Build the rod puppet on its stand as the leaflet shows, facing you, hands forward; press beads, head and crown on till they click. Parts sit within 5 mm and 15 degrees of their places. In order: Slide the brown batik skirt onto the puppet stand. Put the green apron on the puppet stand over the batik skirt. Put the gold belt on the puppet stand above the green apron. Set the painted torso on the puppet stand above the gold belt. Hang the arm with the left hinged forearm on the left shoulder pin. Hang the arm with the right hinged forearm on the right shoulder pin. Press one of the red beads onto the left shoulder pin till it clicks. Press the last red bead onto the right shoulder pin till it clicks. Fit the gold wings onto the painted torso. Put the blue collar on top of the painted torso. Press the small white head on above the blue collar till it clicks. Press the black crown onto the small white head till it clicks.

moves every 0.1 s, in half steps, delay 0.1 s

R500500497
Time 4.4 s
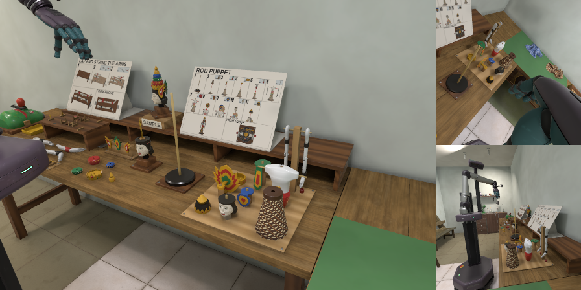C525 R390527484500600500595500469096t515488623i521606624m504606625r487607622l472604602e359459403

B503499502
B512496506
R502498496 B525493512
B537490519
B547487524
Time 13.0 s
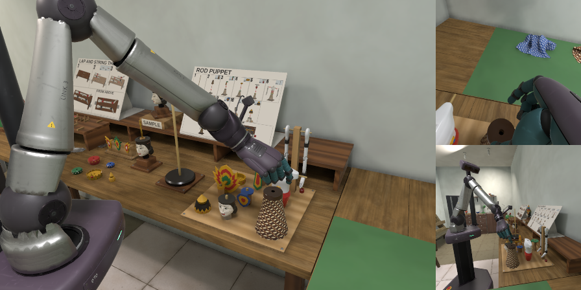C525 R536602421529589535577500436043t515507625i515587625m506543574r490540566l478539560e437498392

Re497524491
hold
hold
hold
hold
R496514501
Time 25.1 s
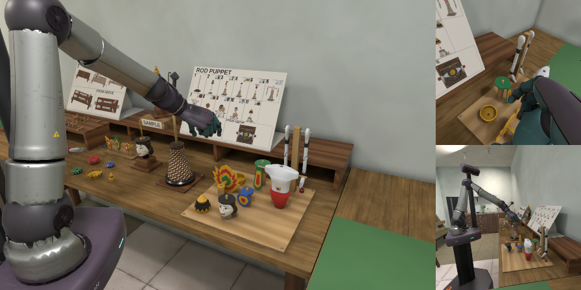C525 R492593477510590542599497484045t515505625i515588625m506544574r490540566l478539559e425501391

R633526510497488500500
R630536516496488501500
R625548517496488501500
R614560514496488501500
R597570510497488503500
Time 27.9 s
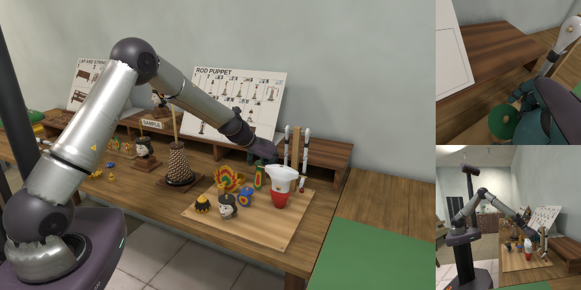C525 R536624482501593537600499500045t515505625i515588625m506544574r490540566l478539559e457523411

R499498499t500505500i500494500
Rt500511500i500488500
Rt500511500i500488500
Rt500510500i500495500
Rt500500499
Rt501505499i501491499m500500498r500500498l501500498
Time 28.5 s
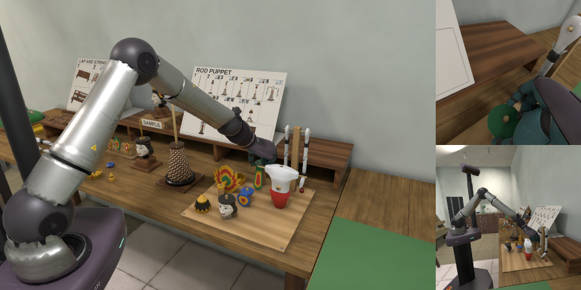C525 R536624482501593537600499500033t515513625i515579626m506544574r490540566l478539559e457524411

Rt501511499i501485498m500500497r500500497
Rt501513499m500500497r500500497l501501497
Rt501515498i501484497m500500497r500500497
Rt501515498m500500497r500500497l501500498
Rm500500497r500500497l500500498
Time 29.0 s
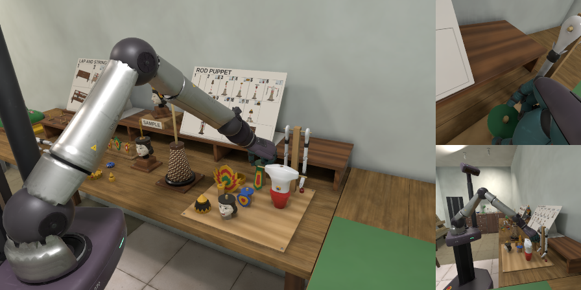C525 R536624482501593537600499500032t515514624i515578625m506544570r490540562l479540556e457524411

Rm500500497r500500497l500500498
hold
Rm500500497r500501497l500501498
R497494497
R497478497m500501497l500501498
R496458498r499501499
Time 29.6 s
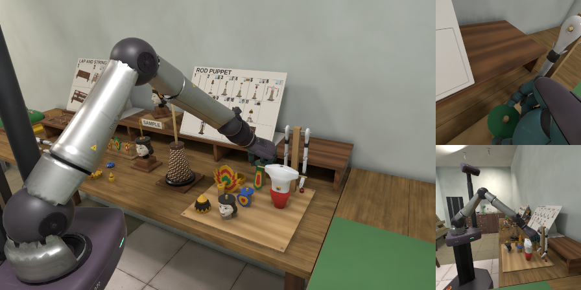C525 R536624482501593537600499500032t515514624i515578625m506544565r490541557l479541553e457523411

R489434500
R474420502e487464460
R456406503t500515498r500502499l500501499
R438398506
R425394510
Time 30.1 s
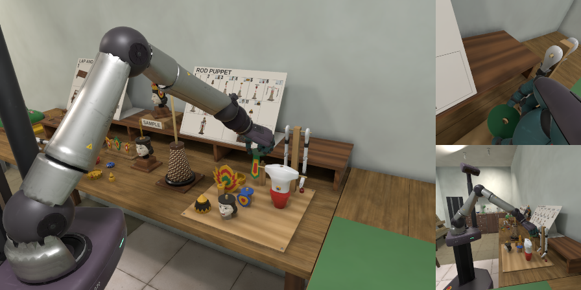C525 R533610482501593537600499500032t515514624i515577625m506545563r490542556l478541551e455517404

R416396513
R415398511
R413398510
R413400510497500500500
R410400513
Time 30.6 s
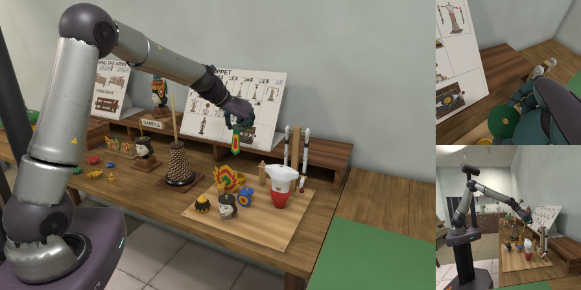C525 R515587485501593538600498500032t514514624i515577625m506545563r490543556l478542551e442506394

R410400513
R412402511
R409404511
R408406512
R400412514
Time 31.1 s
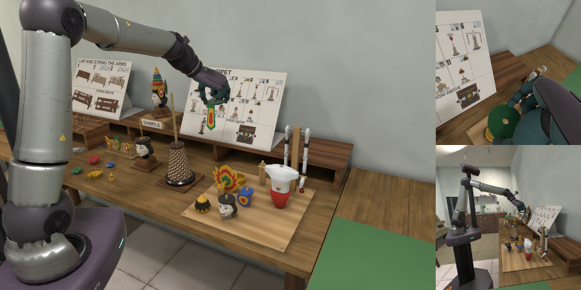C525 R496566487502593537600498500032t514514624i515577625m506545563r490543556l478542551e432501386

R398422516
R392444519
R393468523500500503500
R399500523
R413526521
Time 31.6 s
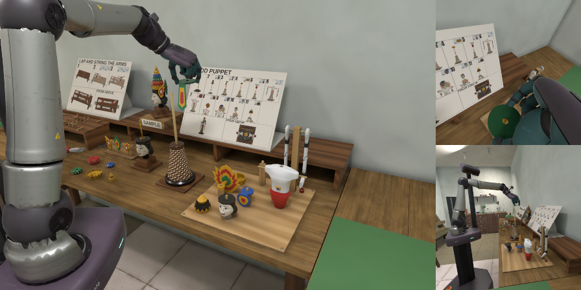C525 R473551491501593537600499500032t514514624i515577625m506545563r490543556l478542551e426499383

R437540515
R464538509
R486524502
hold
hold
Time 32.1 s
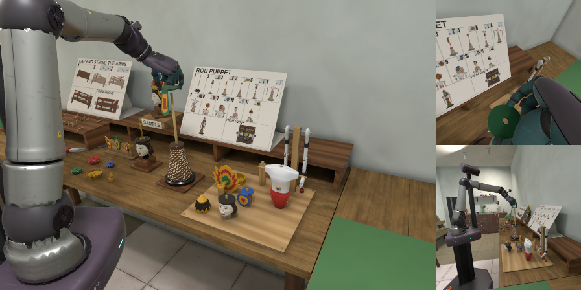C525 R460557495501593537600499500032t514514624i515577625m506545563r490543556l478542551e424500385

hold
hold
hold
R500500497
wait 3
R504504499
R506510500499500501500
R506512500
R501510499
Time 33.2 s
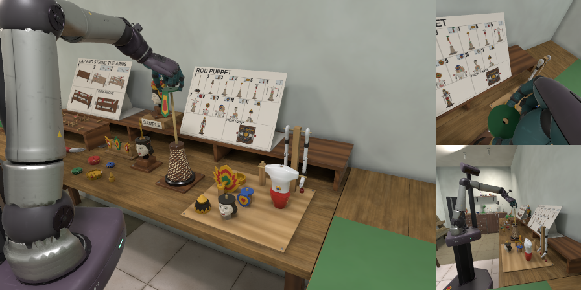C525 R461559495500593536600500500032t514514624i515577625m506545563r490543556l478542551e424500386

R499506499
R499508499
R499514499
R500524497
R500546497
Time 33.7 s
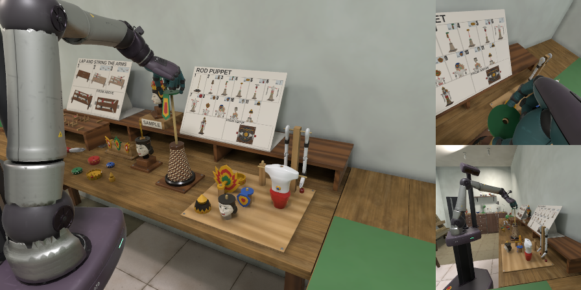C525 R461562495500593536600500500032t514514624i515577625m506545563r490543556l478542551e424500387

R499568499
R499592499
R499606499
R500614497
R500616497
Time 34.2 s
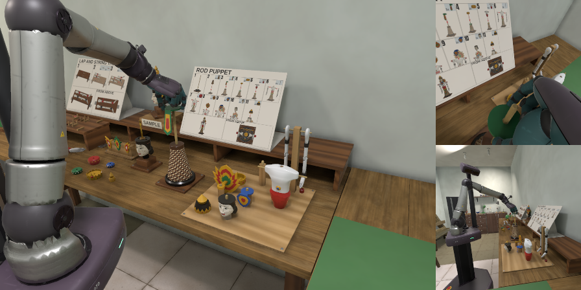C525 R461580495500593536600500500032t514514624i515577625m506545563r490543556l478542551e425502392

R499614496
R499606496
R499586496
R500562497
R499540499
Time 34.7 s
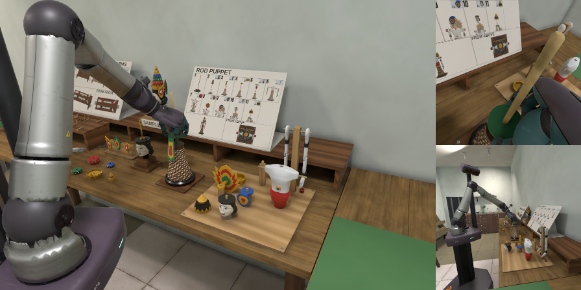C525 R461603495500593536600500500033t514514624i515577625m506545563r490543556l478542551e425506402

R500526497
R499514499
hold
hold
hold
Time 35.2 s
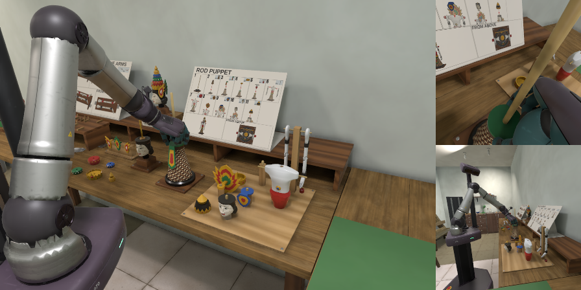C525 R461608495500593536600500500033t514514624i515577625m506545563r490543556l478542551e425507403

Rt501508499i501492499
Rt500501500i500499500
Rt500498500i500502500
Rt500496500i500504500
Rt500494500i500507500m500499503r500499502l500499501
Rt501496500m500500506r500496504l501497503
Rt501499500m500500506r500499505l500499504
Rm500500506r500499503l501498504
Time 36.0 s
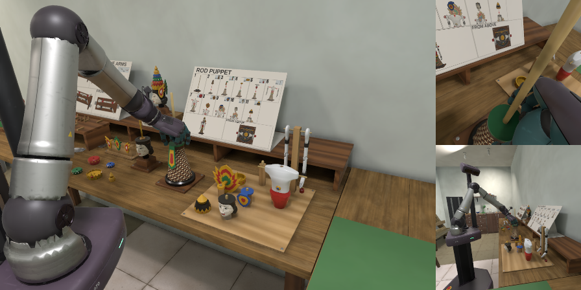C525 R461608495500593536600500500043t514507624i515585625m506544567r490541559l478540553e425507404

R500488494t500498500i500503500m500499505r500501504l501499505
R502472487500498500500m500499504
R506456478500496500500t500498500r500500503
R519446468501492501500r500500502l500500502
R541452462501488501500
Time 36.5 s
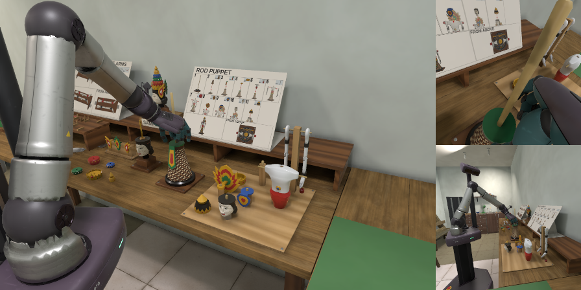C525 R462602492499593536600500502045t515506624i515588625m506543574r490541564l479539559e426504398

R571466459503482503500r500499501
R595488461503476503500r500499501
R613506466501472501500
R620524476500468500500
R621538491500466500500
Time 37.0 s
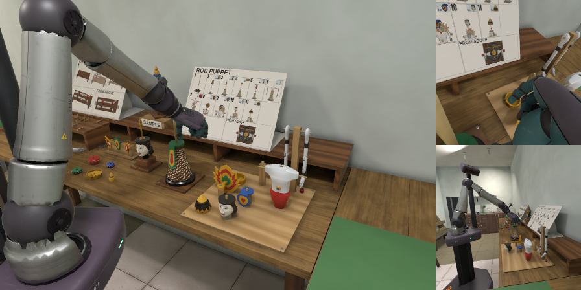C525 R479599485492593536598502518045t515505624i515588625m506543574r490540566l479539560e430502390

R614554505500464500500
R607568512500462500500
R597582513499462499500
R589590510500462497500
R578592507499462496500
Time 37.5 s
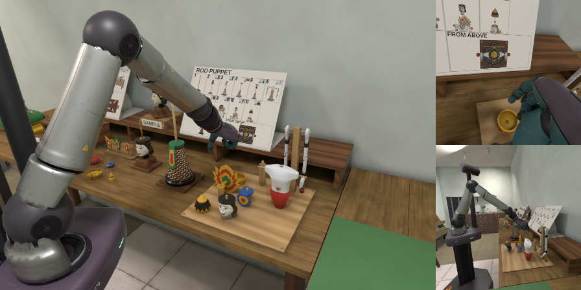C525 R503613487482593531589502545045t515505624i515588625m506543574r490540566l479539560e454511392

R565592502500466494500
R547580500500472494500
R525562501500480497500
R511538500500488497500
R503518500
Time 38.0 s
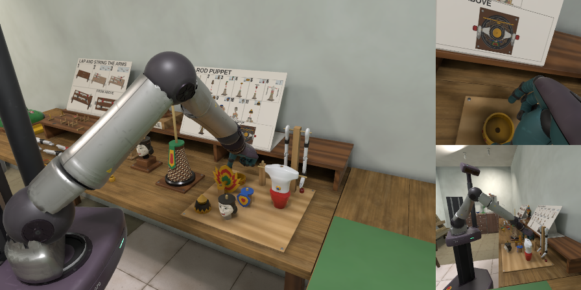C525 R515632488478594525577501564045t515505624i515588625m506543574r490540566l479539560e481530389

hold
hold
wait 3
R496498498
hold
R496498498
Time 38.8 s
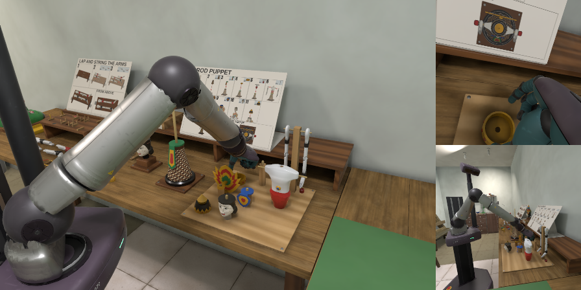C525 R515633488479594525576500565045t515505624i515588625m506543574r490540566l479539560e481531390

hold
hold
R496512498
R496526498
R496538498
R499540499
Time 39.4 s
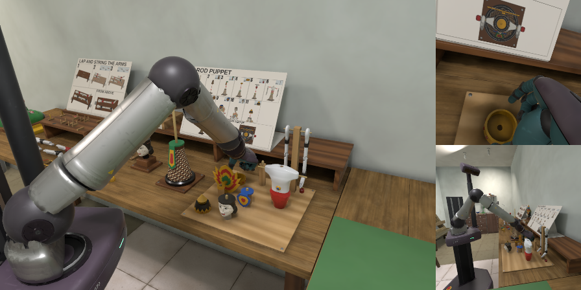C525 R515636488479594525576500565045t515505624i515588625m506543574r490540566l479539560e481532392

R499534499
R499526499
hold
hold
hold
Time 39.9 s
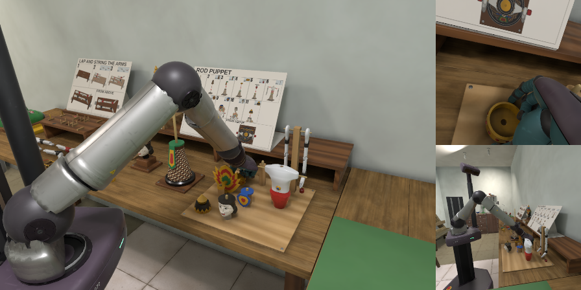C525 R515642488479594525576500565045t515505624i515588625m506543574r490540566l479539560e481534395

Rt500506500i500494500
Rt500512500i500488500
Rt500512500i500488500
Rt500501500i500498500
Rt500506500i501493500m500500499r500500499l500501498
Rt501514498i502486498m500500497r500500497l501500497
Rt501517498i502484498l501500497
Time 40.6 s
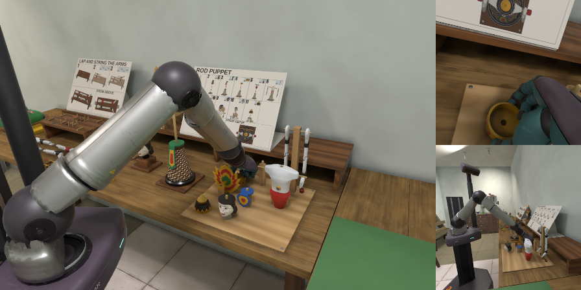C525 R515642488479594525576500565035t515512625i515580625m506543574r490540566l479539559e481534395

Rt502519497i502482497m500500497r500500497l501501497
Rt501519497m500500497r500500497l501500498
Rm500500497r500500497l500500498
Rm500500497r500500497l500500498
hold
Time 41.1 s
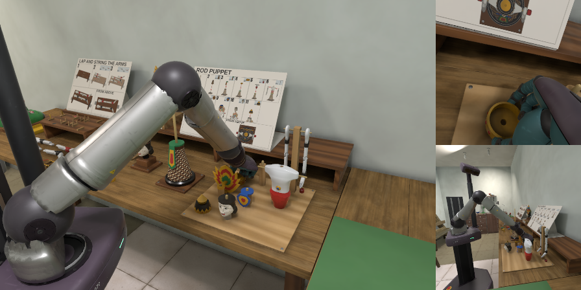C525 R515642488479594525576500565033t515514624i515579625m506543569r490540561l479539555e481534395

R499496499m500500497r500501497l500501498
R499478499
R496452498e507488469
R492418500m500501498r499501499l500501499e500474453
R487392498e493462446
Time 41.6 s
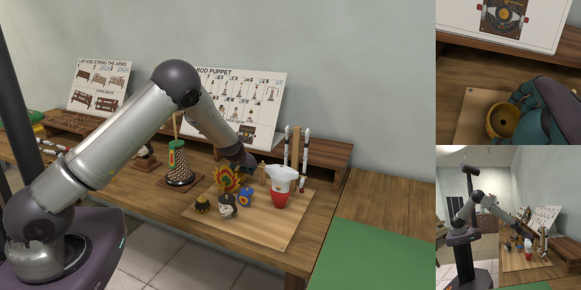C525 R515637488479594525576500565033t515514624i515579625m506543565r490541557l479541552e481533393

R479376501500498500500e481454447
R472370502m500501499r500502499
R465370503
R462368503
R456370503
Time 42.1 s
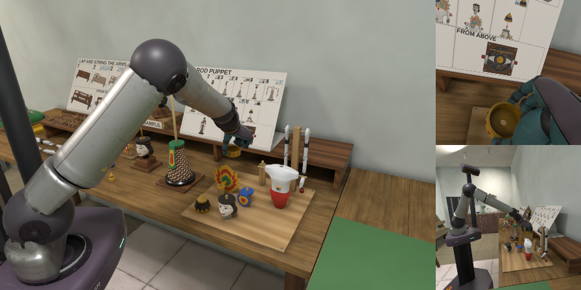C525 R510610488479594525576500565034t515514624i515579625m506545563r490543556l478541551e476522382

R452372504
R447374505e457460474
R445376505e457464477
R442378508e455466481
R442378508e452468487
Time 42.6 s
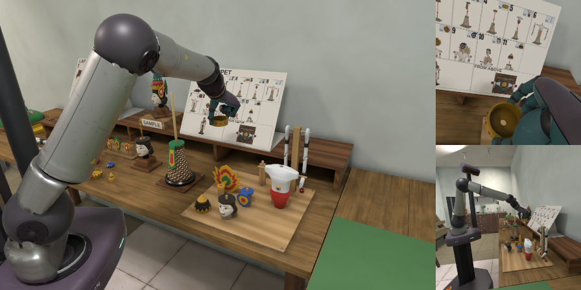C525 R498580490479594525576500565034t515514624i515579625m506545563r490543556l478541551e464510374

R437380509e454472491
R432382509e454474494
R422390510t502518497e453476500
R413400513e453478503
R405424515e454482507
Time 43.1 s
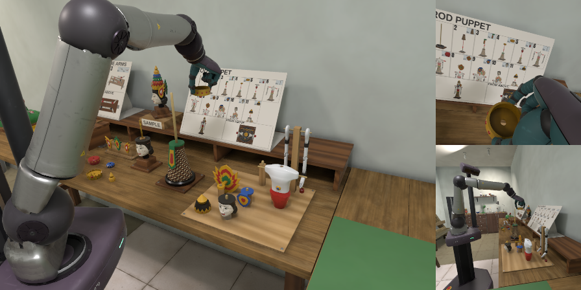C525 R484557492479594525576500565034t516514624i515579625m506545563r490543556l478541551e455505373

R400452514e456484506
R401488511e460486504
R409516508
R436532505
R463536502
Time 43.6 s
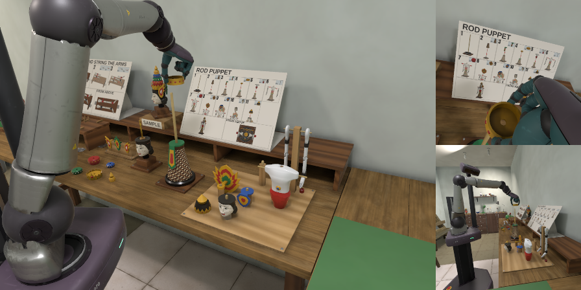C525 R463551495479594525576500565034t516513624i515579625m506545563r490543556l478541551e445501373

R485524498
R494512497
hold
hold
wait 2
R500504497
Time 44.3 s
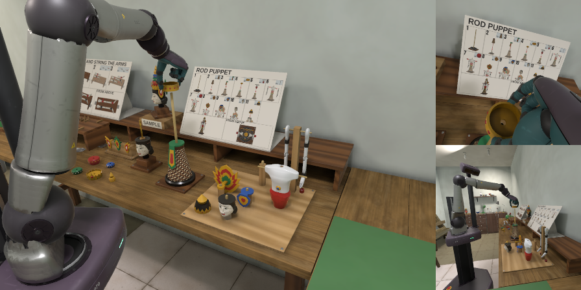C525 R460555495478594525576500565034t516513624i515579625m506545563r490543556l478541551e443501374

R500512497
R500516497
R499518499
R499520499
R499526499
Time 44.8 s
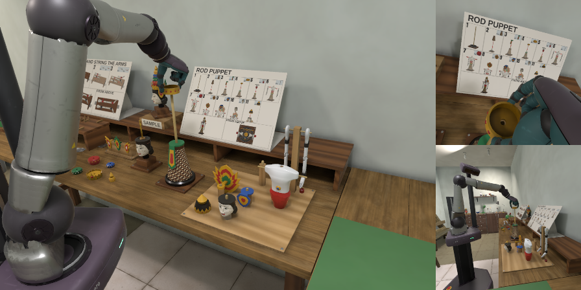C525 R461559495478594525576500565034t516514624i515579625m506545563r490543556l478541551e444501374

R497546497
R497568497
R499590499500502500500
R499604499
R497612497
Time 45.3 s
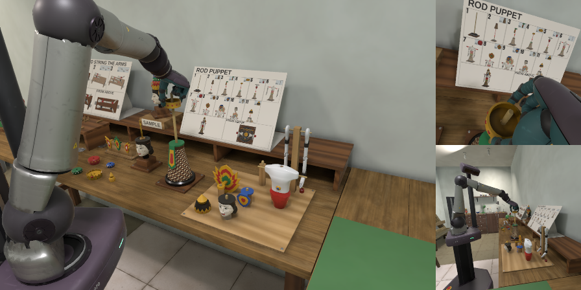C525 R461572495479594525576500565034t516514624i515579625m506545563r490543556l478541551e445502376

R499612496e520514536
R499608496
R499600496
R497580497
R499558499
